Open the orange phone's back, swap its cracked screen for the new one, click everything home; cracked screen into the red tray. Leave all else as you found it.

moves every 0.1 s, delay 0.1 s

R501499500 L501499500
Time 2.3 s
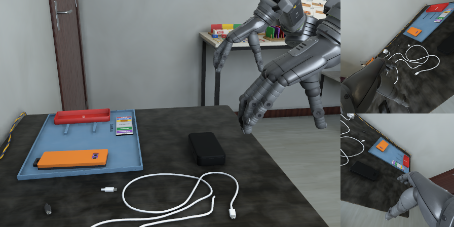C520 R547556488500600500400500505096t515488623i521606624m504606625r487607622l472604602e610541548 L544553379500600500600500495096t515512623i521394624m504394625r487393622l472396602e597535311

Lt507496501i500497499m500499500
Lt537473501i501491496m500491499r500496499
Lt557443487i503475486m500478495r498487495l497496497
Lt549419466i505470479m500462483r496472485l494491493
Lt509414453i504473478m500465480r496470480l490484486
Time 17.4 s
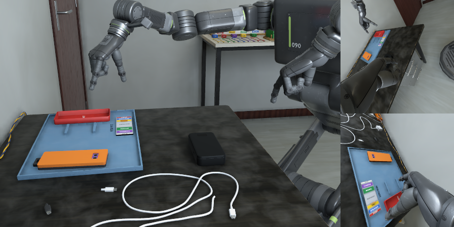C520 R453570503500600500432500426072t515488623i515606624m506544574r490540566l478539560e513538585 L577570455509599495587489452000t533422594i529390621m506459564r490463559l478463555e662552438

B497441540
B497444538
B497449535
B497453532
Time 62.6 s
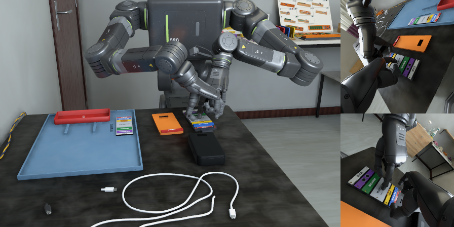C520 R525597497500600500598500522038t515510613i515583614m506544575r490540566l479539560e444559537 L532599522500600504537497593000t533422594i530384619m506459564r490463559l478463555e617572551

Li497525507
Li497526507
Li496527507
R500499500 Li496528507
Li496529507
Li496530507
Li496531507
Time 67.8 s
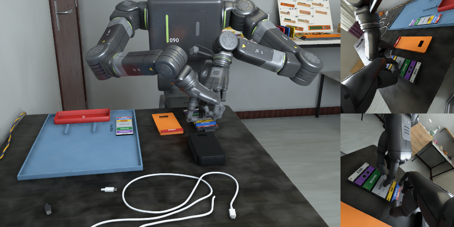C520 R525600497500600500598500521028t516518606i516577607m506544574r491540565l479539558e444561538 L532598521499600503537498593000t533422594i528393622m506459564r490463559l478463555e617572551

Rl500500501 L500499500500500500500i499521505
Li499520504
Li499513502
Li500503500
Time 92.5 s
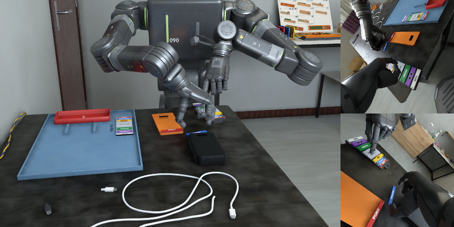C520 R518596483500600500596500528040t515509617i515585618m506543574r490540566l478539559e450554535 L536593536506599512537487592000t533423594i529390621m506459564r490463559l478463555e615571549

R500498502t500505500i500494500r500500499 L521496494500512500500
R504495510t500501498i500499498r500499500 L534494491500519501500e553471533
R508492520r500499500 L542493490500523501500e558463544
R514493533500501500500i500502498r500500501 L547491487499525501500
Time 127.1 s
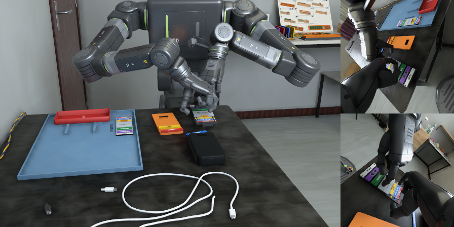C520 R522597510501600500599499514037t515511614i515583614m506543574r490540566l478539559e433564542 L531594534506599512545487588000t533423594i529392622m506459564r490463559l478463555e613572548

L500508501
L500509501
L500510501
L501513503
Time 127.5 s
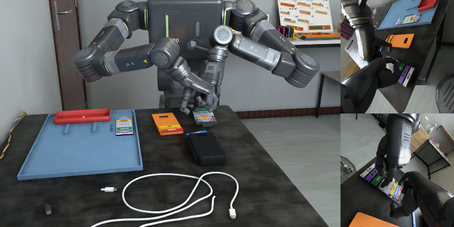C520 R522597510501600500599499514037t515511614i515583614m506543574r490540566l478539559e433564542 L531597534507599511545487588000t533423594i528391621m506459564r490463559l478463555e613573549

L502516504i501500500
L502519504i501501501
L502522504
L503524504i501502501
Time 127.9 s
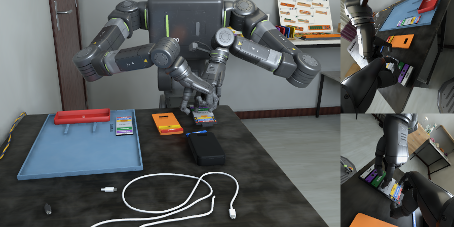C520 R522597511500600500599500514037t515511614i515583614m506543574r490540566l478539559e433564542 L531598535503600507545492589000t533423594i529385619m506459564r490463559l478463555e615574551

L503522504i501509504
L502519503508500494500
Li499517508
R499500498 Li499518509
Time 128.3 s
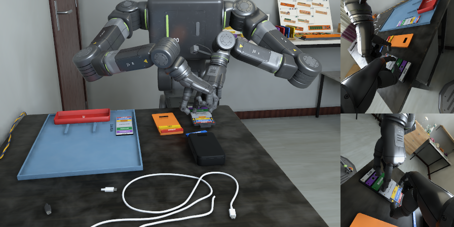C520 R522597511500600500599500514037t515511614i515583614m506543574r490540566l478539559e433564542 L531600535501600505546495589000t533423594i530376614m506459564r490463559l478463555e617575554

Li499520510
Li499522510
L502517502i499525510
Li499523509
Li499524509
Li499525509
Li499526509
R499500499 Li498527509
Li498529509
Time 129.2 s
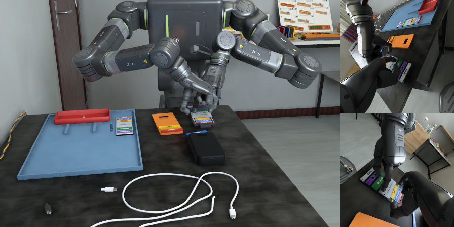C520 R522597510501600500599499514037t515511614i515583614m506543574r490540566l478539559e433564542 L531600535501600504545496589000t533423594i530379616m506459564r490463559l478463555e617575554

Li498529510
Li497531510
R497497499 Li497532510
R489491500 Li497534510
R478488500 Li497535510
R462491501500501501500
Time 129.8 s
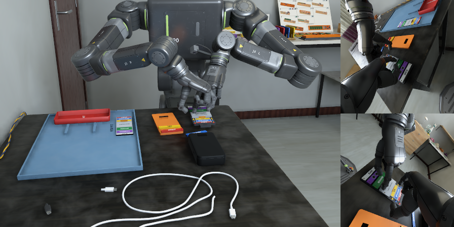C520 R519595510500600500599500513037t515511614i515583614m506543574r490540566l478539559e432563542 L531600534500600504545497589000t533423594i530380617m506459564r490463559l478463555e617575554

R460496503500502501500 L503518505i496535510
R482499508
R514500510501502500500 Li496535509
R539500508501502500500 Li497535509
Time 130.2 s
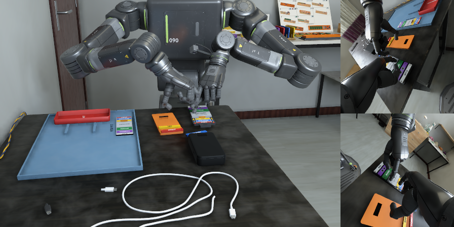C520 R509593512500600500599500511037t515511614i515583614m506543574r490540566l478539559e422563547 L530599534501600503545497589000t533423594i530381617m506459564r490463559l478463555e617575554

R544502505500502500500
R534507503 Li497536509
R519511501500501500500
R507508500
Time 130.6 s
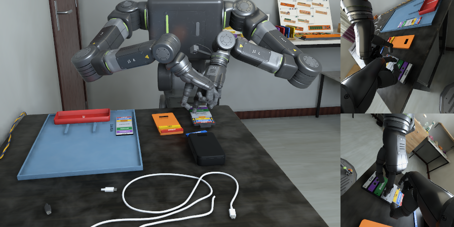C520 R524595514500600500600500509037t515511614i515583614m506543574r490540566l478539559e432564543 L531600534500600504545497589000t533423594i531381617m506459564r490463559l478463555e617575554

R501503500
Li496536509
hold
R500500499
Li495536509
R500500500
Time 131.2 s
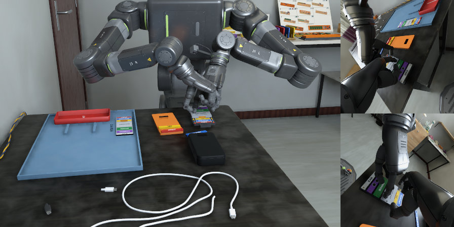C520 R525597514500600500600500509037t515511614i515583614m506543574r490540566l478539559e434565543 L530599534500600504545497589000t533423594i531382617m506459564r490463559l478463555e617575554

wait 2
R500503500
R500507501
R500509501
R500508500e497501502
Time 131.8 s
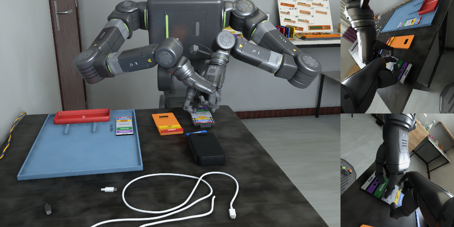C520 R525598515500600500600500509037t515511614i515583614m506543574r490540566l478539559e434566543 L530599534500600504545497589000t533423594i530381617m506459564r490463559l478463555e617575554

R500506499
R499505500
R500504500
R500504500t500500499i500497496
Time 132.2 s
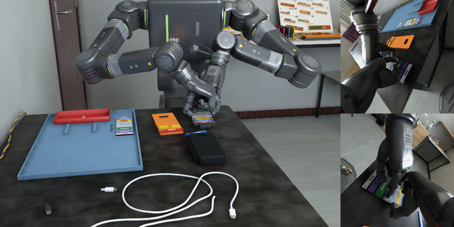C520 R525601515500600500600500509038t515511614i515583614m506543574r490540566l478539559e433566543 L530599534500600504545497589000t533423594i530381617m506459564r490463559l478463555e617575554

R500504500t501506499i501494499
R500505500m500500499r500500499l501500499
R500506500t500506500i501497502m500500498r500500498
R500507500i500496501l500501498
R500508500500500500500m500500498
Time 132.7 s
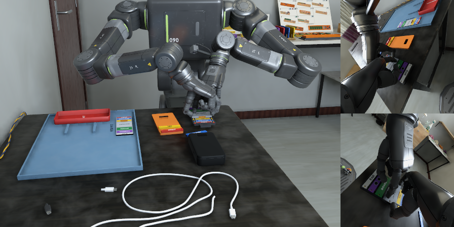C520 R525601515500600500600500509037t515511612i515581613m506543573r490540565l479539558e433567543 L530599534501600504545497589000t533423594i530381617m506459564r490463559l478463555e617575554

hold
R499506500
R499504500 Li497536509
R499502499
R500501499
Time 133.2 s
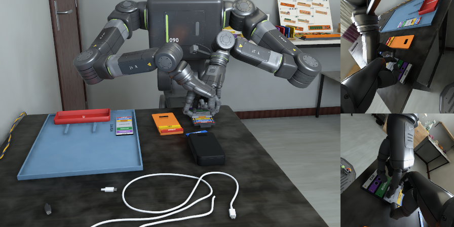C520 R525601515500600499600500509036t515511612i515581614m506543571r490540564l478540557e433567543 L530599534500600504545497589000t533423594i530381617m506459564r490463559l478463555e617575554

R500500499
R500499500
Rt500506499i501496499r500501499
R500499500t500507499i501495499
Rt500508499i501494499m500500499
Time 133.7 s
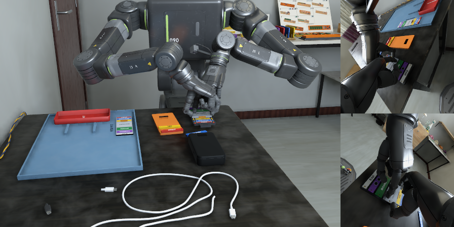C520 R525601515500600500600500509035t515512613i515580614m506543571r490541563l479540557e433567543 L530599534500600504545497589000t533423594i530382617m506459564r490463559l478463555e617575554

Ri501493499r500500499l501500499
Rt500509498i501492498
Rt500510498m500500499
Rt500511498i501491498
hold
Rt501513498i502489498r500500499
hold
Rt501514497i502487497m500500499l500500499
R500499500
Rt501516497i502486496 Li496536508
hold
Rt501517497i502484496m500500499r499501499
Rt501518496i502483495
hold
Rt501520496i502482495r500500499l500500499 Li495535508
Rt501521495i502481494
hold
Rt502522495i503479494m500500499
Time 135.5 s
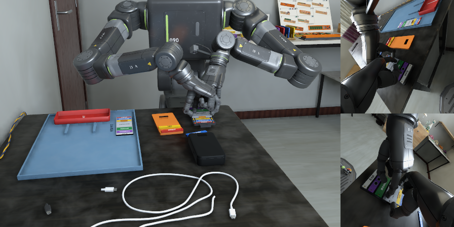C520 R525601515500600500600500509035t515512613i515580614m507544567r490541560l478540555e433566543 L530599534500600503546497589000t533423594i529383618m506459564r490463559l478463555e617575554

hold
Rt502524494i503478493r500501499l500501499
R500498500
Rt502525493i504476492m500501499
Li496535508
R500497500t502527493i504475491
hold
R500497500t502528492i503474490r500500499
R500496500t502529492i504473490l501500499
hold
Rt502530491i504471489m500500499
Rt502531490i504471488 Li496535508
R500495500
Rt502532489i504469487m500500499r500501499
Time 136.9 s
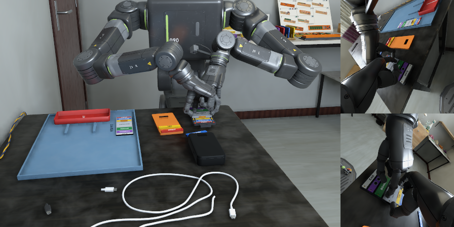C520 R525600514500600500600500509035t516513614i517581614m507544565r490542558l479541553e433566543 L530599534500600503546497589000t533423594i530383618m506459564r490463559l478463555e617575554

Rt502533488
Ri504468486
Rt504534487l500500499
R500496499t504535486i506467485
hold
Rt504536485i507466484m500500499r500500499l500501500
hold
Rt504537484i507464483
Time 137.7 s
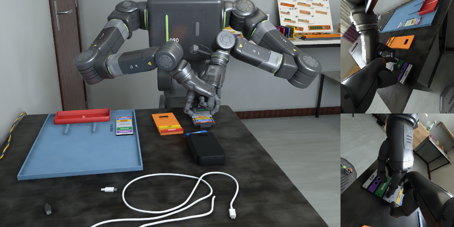C520 R525600515499600500600501510034t516513614i515581614m507544564r490543557l478542552e433566543 L530599534500600503546497589000t533423594i530383618m506459564r490463559l478463555e617575554

hold
Rt503538483i506463482l500500499
R500495500
Rt503539482i506462480m500501499r500501499
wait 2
R501494500
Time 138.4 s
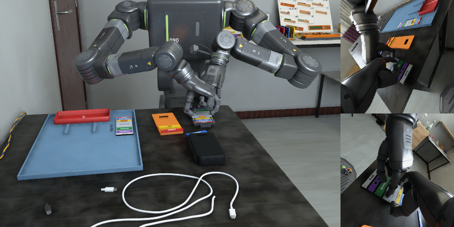C520 R524600515500600500600500509034t516514615i516581614m507545563r490543556l478542551e433566543 L530599534500600503546497589000t533423594i530383618m506459564r490463559l478463555e617575554

R501494500
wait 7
R500494500
R500493500
hold
hold
hold
R500492500
hold
hold
hold
R500491500
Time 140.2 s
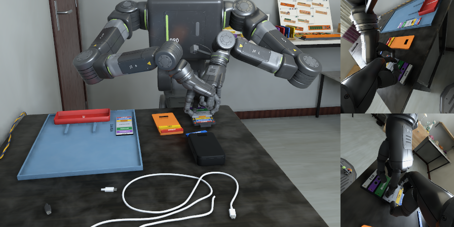C520 R524600515500600500600500509034t517514615i516581614m507545563r490543556l478542551e433566543 L530599534500600503546497589000t533423594i530383618m506459564r490463559l478463555e617575554

hold
hold
Rt502523487i504479488
R499504501t498484503i497516506m500498508r500497507l501498506
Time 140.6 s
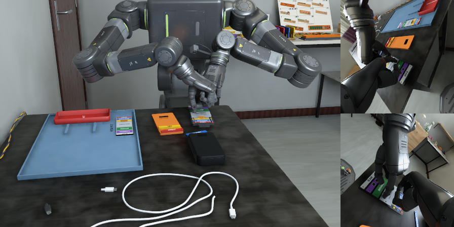C520 R525597515501600499600500509000t518542604i520553602m507545563r490543556l478542551e433565543 L530599534500600503546497589000t533423594i530384618m506459564r490463559l478463555e617575554

Rt498478503i496521506m500499509
Rt497476504i495523504
Rt499486501m500500505
R500500500t499494500r500500502l500500502 L500500500500500500500i495534508
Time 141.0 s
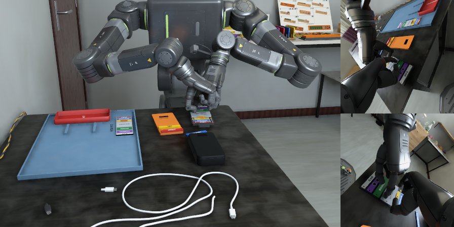C520 R525598515500600500600500509025t516520607i516575607m507544571r490540563l479540557e433565543 L530599534500600503546497589000t533423594i530384618m506459564r490463559l478463555e617575554

Rt500498499
Rr500500502l500500502 Li495531504
Rr500500502 Li497521501
R499499501 L501506503
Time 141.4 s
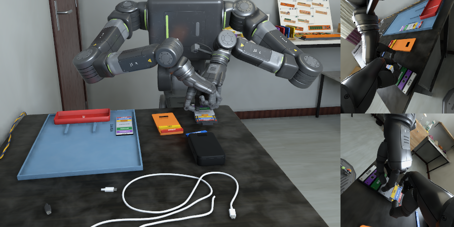C520 R525598514500600500600500509029t516516607i516577607m507544574r490540565l478540559e433565543 L530598533497600499546502589000t533423594i526409625m506459564r490463559l478463555e618575555

Rl500499501 Li498513500
Rt499497502i499503503 L503508504505500496500i499507500
R499499501t499495506i499506508 L509510510509503492500i500504500
R499497501 L516513516513505489500i500502501
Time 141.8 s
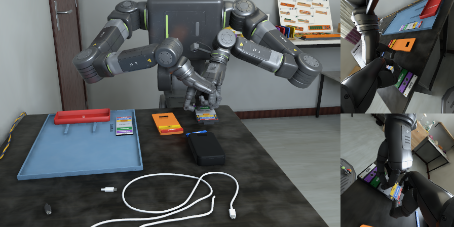C520 R525598514500600500600500509032t515515608i515579609m507544574r490540566l478539560e433565543 L530597534498600501546500589000t533423594i526412626m506459564r490463559l478463555e617575554

Ri500502503 L515517516511504490500i500504501
Rt500499502 L511522513508502493500i499509502
R500500500 L507525510i499508502
L506527508i499507502
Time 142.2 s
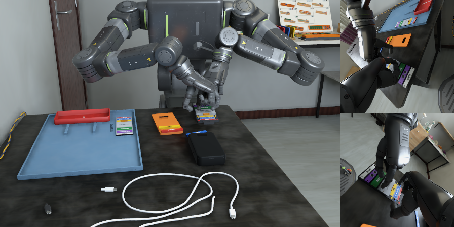C520 R524597515500600500600500509037t515511613i515583614m507544574r490540566l478539560e433565543 L533598538503600505550494586000t533423594i528393622m506459564r490463559l478463555e619573554

L505526506
L499500498501500500500
Re500500500 L498499497501500499500i500514505e498500498
L497500500502501498500i498512504
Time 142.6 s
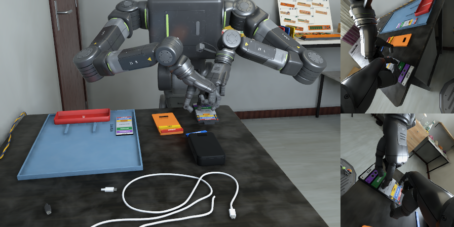C520 R525597515500600500600500509037t515511614i515583614m507544574r490540566l478539560e433565543 L534598537499600501549500587000t533423594i528395623m506459564r490463559l478463555e623573558

Re500502498 Li500503501e494503491
Re499502497 Li501502501e496502492
Re498503496 Li501502500e496504490
Re498502495 Li502501500e496504491
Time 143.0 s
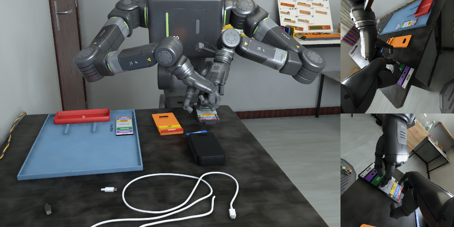C520 R524597515500600500600500509037t515511614i515583614m507544574r490540566l478539560e433564544 L534598538500600502550498586000t533423594i527396624m506459564r490463559l478463555e622572559

Re498502495 Le497504491
Re498503496 Li503499500e497504492
Re498503496 Li503498499e497504492
Re498503496 Le497504492
